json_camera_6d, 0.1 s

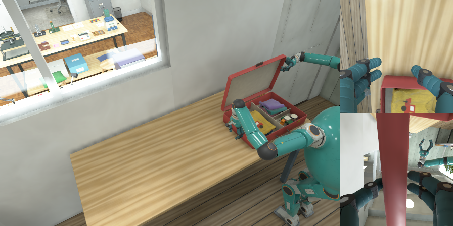R 825 -354 1765, -88 37 -29, 48 69 -54, 38, tips 0 -28 145, 12 27 146, -12 27 146. L 408 129 1481, 8 74 67, -47 -56 68, 50, tips 0 34 146, 12 -33 147, -12 -33 147. Base. Camera 1334, -9 -74 -67
{"right": {"position": [0.825, -0.354, 1.765], "rotation": [0.001, 0.616, 0.788, 0.475, 0.693, -0.542], "gripper": 0.038, "thumb": [0.000, -0.028, 0.145], "index": [0.012, 0.027, 0.146], "middle": [-0.012, 0.027, 0.146]}, "left": {"position": [0.408, 0.129, 1.481], "rotation": [-0.877, 0.371, -0.306, -0.475, -0.562, 0.678], "gripper": 0.050, "thumb": [0.000, 0.034, 0.146], "index": [0.012, -0.033, 0.147], "middle": [-0.012, -0.033, 0.147]}, "base": [0.000, 0.000, 0.000]}

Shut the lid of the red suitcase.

{"right": {"position": [0.828, -0.350, 1.762], "rotation": [-0.015, 0.601, 0.799, 0.474, 0.708, -0.523], "gripper": 0.037, "thumb": [0.000, -0.028, 0.145], "index": [0.012, 0.027, 0.146], "middle": [-0.012, 0.027, 0.146]}, "left": {"position": [0.408, 0.129, 1.481], "rotation": [-0.877, 0.371, -0.306, -0.475, -0.562, 0.678], "gripper": 0.050, "thumb": [0.000, 0.034, 0.146], "index": [0.012, -0.033, 0.147], "middle": [-0.012, -0.033, 0.147]}, "base": [0.000, 0.000, 0.000]}
